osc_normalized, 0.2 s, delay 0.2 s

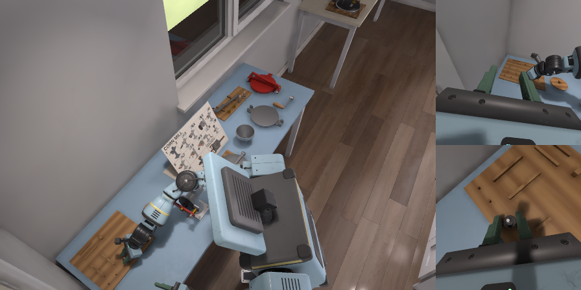R 710 -8 51, 55 26 -79, 43 -90 0, 30. L 501 207 309, 90 -37 -24, -40 -91 -11, 46. Base. Camera 256 476 1561, -1 -60 -80, -100 3 -1

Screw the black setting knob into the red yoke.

[0.000, -0.001, 0.000, 0.013, 0.007, 0.000, 1.00, 0.000, 0.000, 0.000, 0.000, 0.000, 0.000, 0.16, 0.000, 0.000, 0.000]
